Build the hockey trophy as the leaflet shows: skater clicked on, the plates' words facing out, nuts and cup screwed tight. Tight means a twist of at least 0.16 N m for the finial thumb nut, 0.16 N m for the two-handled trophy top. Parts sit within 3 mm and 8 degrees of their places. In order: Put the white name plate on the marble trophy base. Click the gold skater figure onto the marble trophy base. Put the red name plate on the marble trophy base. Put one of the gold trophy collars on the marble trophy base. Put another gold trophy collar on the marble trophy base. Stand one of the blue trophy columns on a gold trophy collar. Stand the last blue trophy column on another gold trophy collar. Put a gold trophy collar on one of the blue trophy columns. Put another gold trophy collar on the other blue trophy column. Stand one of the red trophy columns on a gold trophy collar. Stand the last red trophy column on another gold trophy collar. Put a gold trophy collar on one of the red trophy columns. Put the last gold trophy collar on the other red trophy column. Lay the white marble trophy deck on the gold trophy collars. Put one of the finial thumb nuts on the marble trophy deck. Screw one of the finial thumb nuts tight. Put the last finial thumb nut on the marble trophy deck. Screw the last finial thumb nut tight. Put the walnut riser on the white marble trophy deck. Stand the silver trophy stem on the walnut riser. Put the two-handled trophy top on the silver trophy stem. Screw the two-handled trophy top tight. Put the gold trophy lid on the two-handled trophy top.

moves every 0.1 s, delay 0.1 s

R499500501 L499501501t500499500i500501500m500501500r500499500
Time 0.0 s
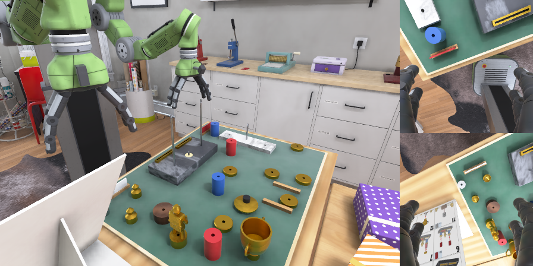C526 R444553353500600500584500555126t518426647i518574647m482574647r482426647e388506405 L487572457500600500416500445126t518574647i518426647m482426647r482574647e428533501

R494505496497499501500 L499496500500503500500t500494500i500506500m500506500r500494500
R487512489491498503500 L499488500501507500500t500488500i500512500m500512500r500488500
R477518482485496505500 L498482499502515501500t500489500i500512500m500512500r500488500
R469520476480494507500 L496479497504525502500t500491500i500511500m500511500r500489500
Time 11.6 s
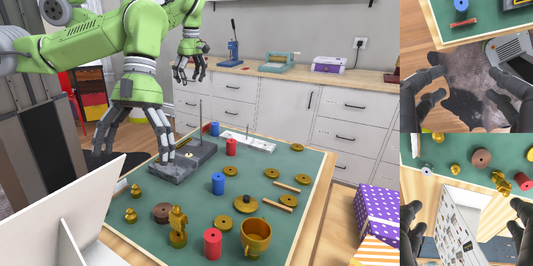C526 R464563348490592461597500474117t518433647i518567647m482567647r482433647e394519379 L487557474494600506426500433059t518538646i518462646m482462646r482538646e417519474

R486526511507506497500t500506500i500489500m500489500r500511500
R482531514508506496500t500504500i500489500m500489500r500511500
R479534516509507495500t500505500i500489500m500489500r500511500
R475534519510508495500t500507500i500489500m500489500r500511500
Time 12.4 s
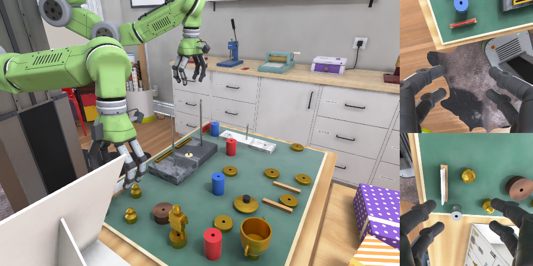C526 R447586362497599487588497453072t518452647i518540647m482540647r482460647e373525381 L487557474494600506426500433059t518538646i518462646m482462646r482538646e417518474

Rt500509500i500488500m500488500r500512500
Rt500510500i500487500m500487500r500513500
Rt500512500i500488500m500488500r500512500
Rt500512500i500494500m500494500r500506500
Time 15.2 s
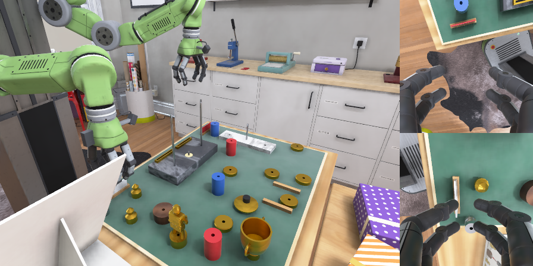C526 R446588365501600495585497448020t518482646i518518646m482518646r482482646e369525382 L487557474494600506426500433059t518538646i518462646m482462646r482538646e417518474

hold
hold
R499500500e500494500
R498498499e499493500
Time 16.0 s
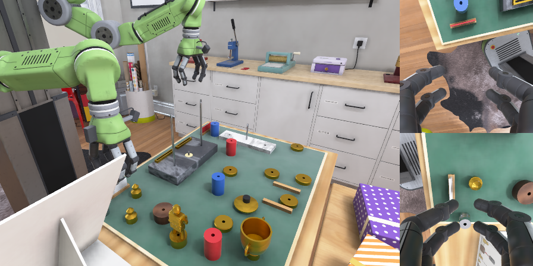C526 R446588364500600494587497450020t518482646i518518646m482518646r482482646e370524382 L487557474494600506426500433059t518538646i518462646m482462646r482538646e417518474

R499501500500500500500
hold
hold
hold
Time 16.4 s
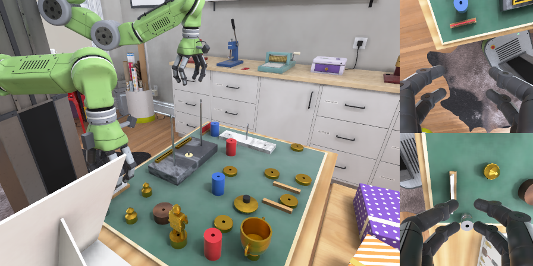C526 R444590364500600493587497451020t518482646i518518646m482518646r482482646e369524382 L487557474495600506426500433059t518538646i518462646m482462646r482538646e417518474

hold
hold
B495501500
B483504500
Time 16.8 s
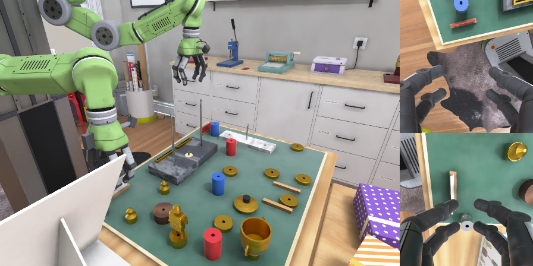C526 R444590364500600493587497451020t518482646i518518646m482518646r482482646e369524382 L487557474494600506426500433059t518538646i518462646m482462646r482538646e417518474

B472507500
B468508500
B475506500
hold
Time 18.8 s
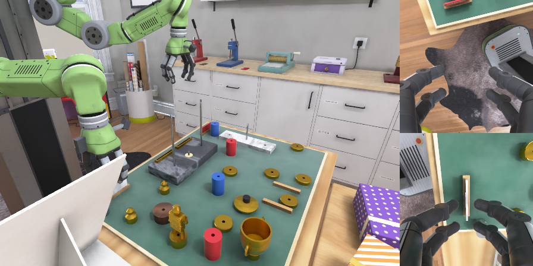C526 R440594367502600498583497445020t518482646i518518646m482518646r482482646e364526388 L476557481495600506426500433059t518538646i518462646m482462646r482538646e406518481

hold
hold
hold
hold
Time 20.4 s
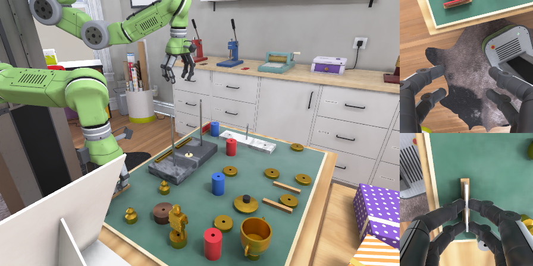C526 R440600368503600498583496444000t518492647i518509647m482508647r482492647e364528388 L476557481494600506426500433059t518538646i518462646m482462646r482538646e406518481

R500483501t500510495i500485492m500484492r500515492
R500481502t500513493i500481489m500480489r500520489
R502482504500499500500i500482491m500481490r500519490
R509483513500497500500
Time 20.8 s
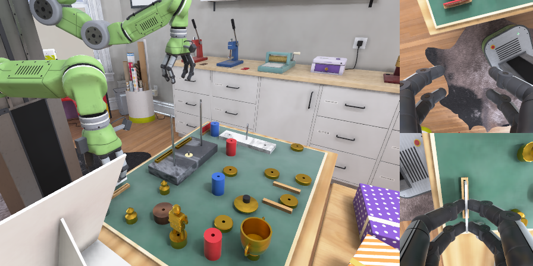C526 R440593368503600498583496444000t518493646i518507646m482507646r482493646e363526388 L476557481494600506426500433059t518538646i518462646m482462646r482538646e406518481

R517485524500495500500
R526485535500492500500
R533484543500491500500
R536486547500494499500
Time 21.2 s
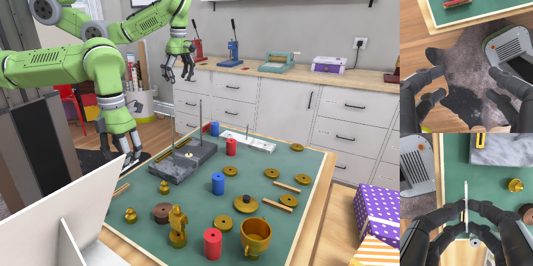C526 R449586380503600497588496453000t518494646i518507646m482507646r482493646e368524387 L476557481494600506426500433059t518538646i518462646m482462646r482538646e406518481

R537490548
R538495548501501499500
R539500548501504499500
R539503546501507499500
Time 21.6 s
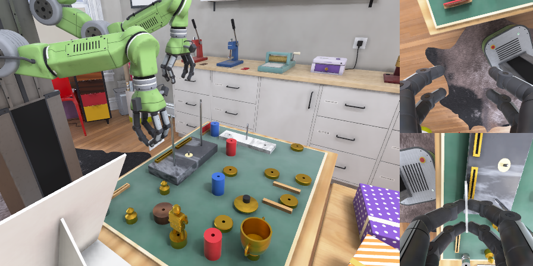C526 R465582402504600497589495454000t518494646i518507646m482507646r482493646e384521389 L476557481494600506426500433059t518538646i518462646m482462646r482538646e406518481

R537505542501508499500
R499501500500500500500
hold
hold
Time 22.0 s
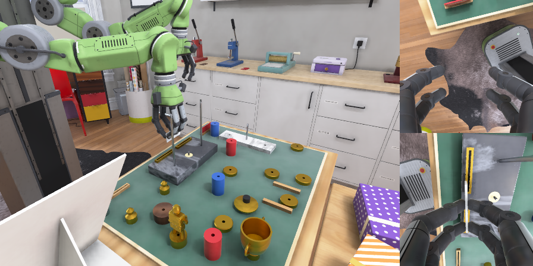C526 R472583410503600495587495451000t518494646i518507646m482507646r482493646e396519395 L477557481494600506426500433059t518538646i518462646m482462646r482538646e406518481

hold
hold
R501500500 L503502500
R502497502 L511506497500501500500
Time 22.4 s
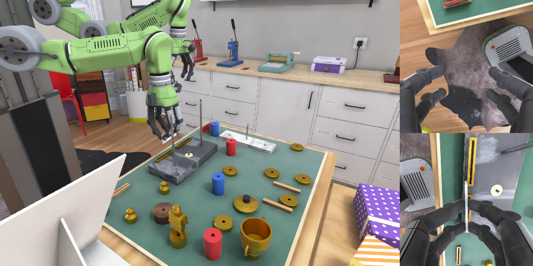C526 R471583410504600496587495451000t518494646i518507646m482507646r482493646e394519393 L476557481495600506426500433059t518538646i518462646m482462646r482538646e406518481

R505494505 L520511492500502500500
R512497514500502499500 L529515488501503500500
R519503521501503499500 L536518485501505500500e535500494
R520509522501504499500 L541520484500505500500e536494493
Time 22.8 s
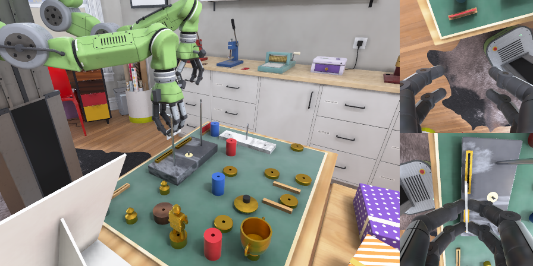C526 R475581414504600496586494449000t518494646i518507646m482507646r482493646e397518395 L486562477494600507424500436059t518538646i518462646m482462646r482538646e414520480

R517512518501505499500 L540520485500504499500
R509516511500504499500 L532516488500504499500
R502516503 L522510491500503499500
R497511499 L509505495
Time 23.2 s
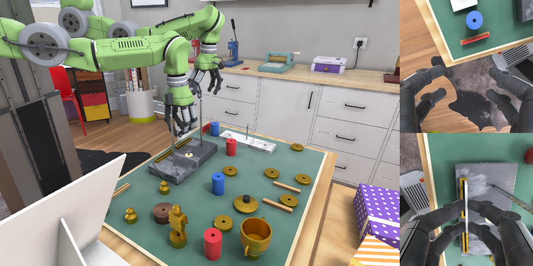C526 R482587421504600496583494444000t518494646i518507646m482507646r482493646e405518399 L503569472492599508420499440059t518538646i518462646m482462646r482538646e430519477

L500501497500501498500
hold
R499500500
L500501500
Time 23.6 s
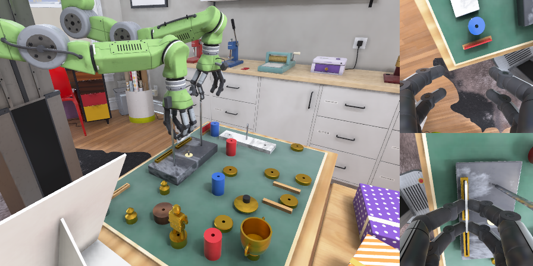C526 R481589421505600496583494444000t518494646i518507646m482507646r482493646e405519399 L504570471494599508419500441059t518538646i518462646m482462646r482538646e432519476

hold
R500501499
R500501499
hold
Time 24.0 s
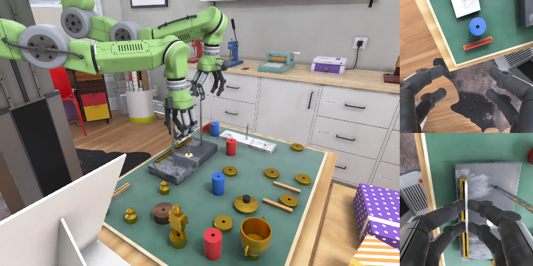C526 R481589421505600496583494444000t518494646i518507646m482507646r482493646e405519399 L504570472494599508419500441059t518538646i518462646m482462646r482538646e432519476

hold
hold
hold
R498503500
R496505500500499499500
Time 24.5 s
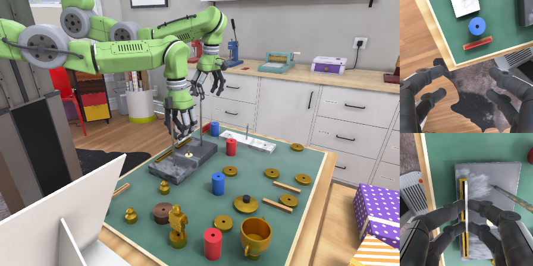C526 R481589421505600496583494444000t518494646i518507646m482507646r482493646e405519399 L504570472494599508419500441059t518538646i518462646m482462646r482538646e432519476

R496506500
R498507500
R499508500
R499507500
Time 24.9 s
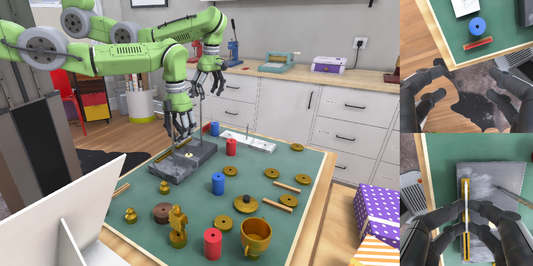C526 R481591421506600496583493445000t518494646i518507646m482507646r482493646e404520399 L504570472494599508419500441059t518538646i518462646m482462646r482538646e432519476

R499505500
R500504500
hold
hold
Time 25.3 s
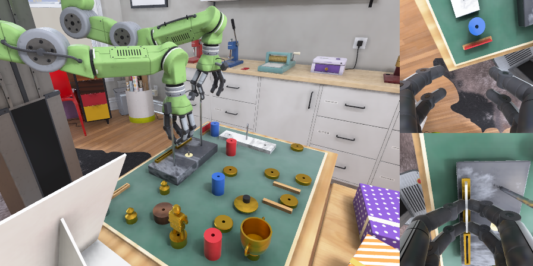C526 R481593421506600497583493445000t518494646i518507646m482507646r482493646e404521399 L504570471494599508419500441059t518538646i518462646m482462646r482538646e432519476

hold
R499492500
R498485501
R498489501
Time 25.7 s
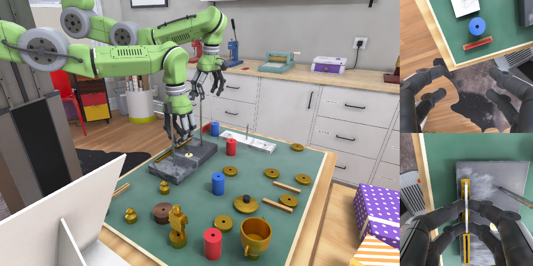C526 R481592421506600496583493445000t518494646i518507646m482507646r482493646e404520399 L504570472494599508419500441059t518538646i518462646m482462646r482538646e432519476

hold
hold
hold
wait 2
R498500499
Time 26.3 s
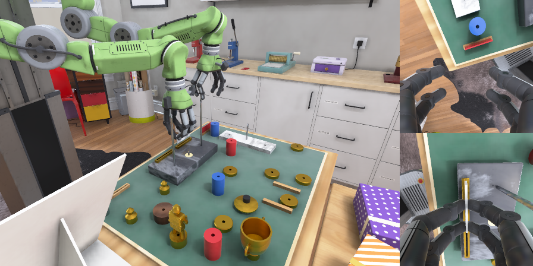C526 R481589421506600497583493445000t518494646i518507646m482507646r482493646e404519399 L504570472494599508419500441059t518538646i518462646m482462646r482538646e432519476

R497500498
hold
hold
hold
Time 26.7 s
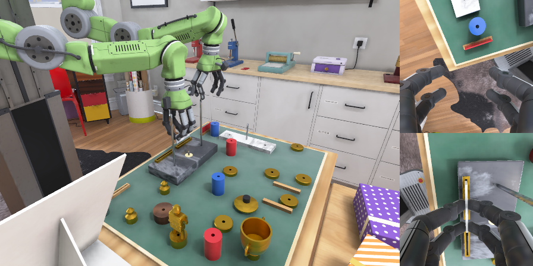C526 R480589421506600497583493445000t518494646i518507646m482507646r482493646e403519399 L504570472494599508419500441059t518538646i518462646m482462646r482538646e432519476

R500504500499500499500
R500507500498500499500
R499508500
R499508499
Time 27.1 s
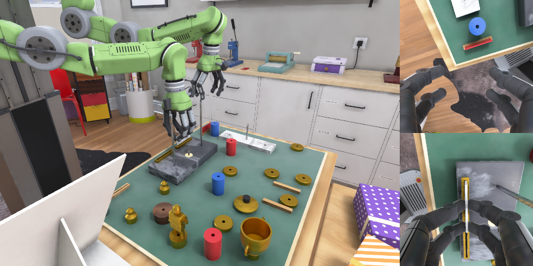C526 R481591421506600495583492445000t518494646i518507646m482507646r482493646e404520399 L504570472494599508419500441059t518538646i518462646m482462646r482538646e432519476

R499508499
R499507499
R499504499
R500502499
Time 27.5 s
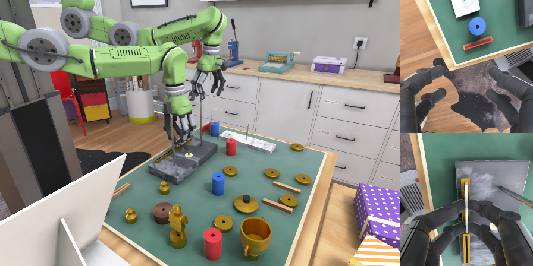C526 R481593421506600495583492445000t518494646i518507646m482507646r482493646e404521399 L504570472494599508419500441059t518538646i518462646m482462646r482538646e432519476

hold
hold
Rt500509496i500487494m500486493r500514493
Rt500503499i500496498m500495498r500505498
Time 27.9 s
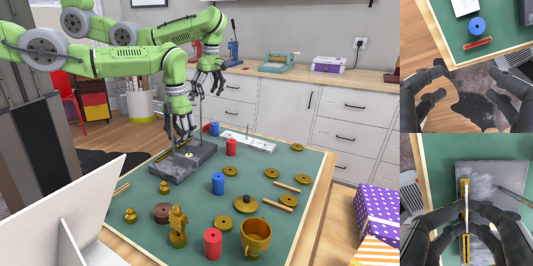C526 R481593421506600495583492445000t518494646i518507646m482507646r482493646e404521399 L504570472494599508419500441059t518538646i518462646m482462646r482538646e432519476

Rt500499500i500501500m500501500r500499500
Rt500499500i500501500m500501500r500499500
Rt500498500i500502500m500502500r500498500
Rt500498500i500502500m500502500r500498500
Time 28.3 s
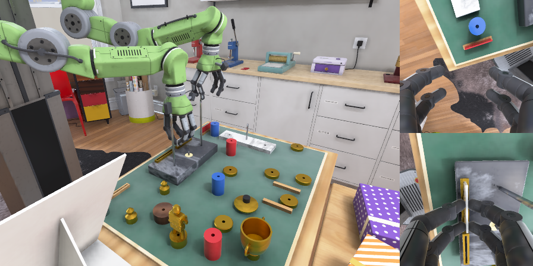C526 R481593421506600495583492445001t518492646i518509646m482509646r482491646e404521399 L504570472494599508419500441059t518538646i518462646m482462646r482538646e432519476

Rt500494500i500506500m500506500r500494500
Rt500493500i500506500m500507500r500493500
Ri500505500
Ri500503500
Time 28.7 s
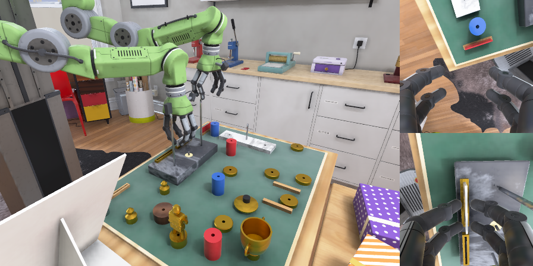C526 R481594421506600495583492445013t518485646i518514646m482514646r482486646e404521399 L504570472494599508419500441059t518538646i518462646m482462646r482538646e432519476

hold
Rt500499500m500501500
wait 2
R499490499t500494500i500507500m500506500r500493500
R498479498t500488500i500512500m500512500r500488500
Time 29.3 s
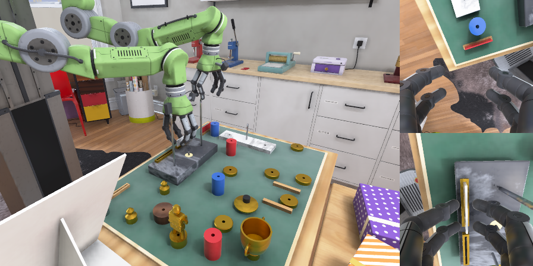C526 R481594421506600495583492445017t518483646i518516646m482517646r482484646e404521399 L504570472494599508419500441059t518538646i518462646m482462646r482538646e432519476

R498472494500499500500t500485500i500516500m500515500r500484500
R496469488500497501500
R494463475501492501500
R492460461501489501500
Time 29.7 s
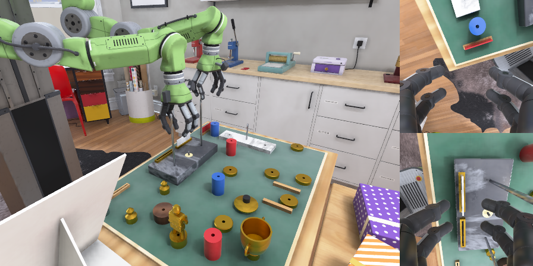C526 R480582418507600495585492447046t518469646i518531646m482530646r482469646e402517398 L504570472494599508419500441059t518538646i518462646m482462646r482538646e432519476

R491461452501487501500
R491462448502485501500e494490483
R492466446502484502500e499497483 Le501498500
R494472443501483502500e505498482 Le501497500
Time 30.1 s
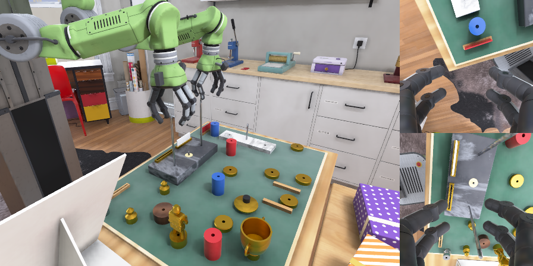C526 R478565399507600499593493464050t518467646i518533646m482533646r482467646e397513390 L504570472494599508419500441059t518538646i518462646m482462646r482538646e432519476

R498483439500481502500
R500492437500480502500
R503503436499480502500
R506511437498480502500
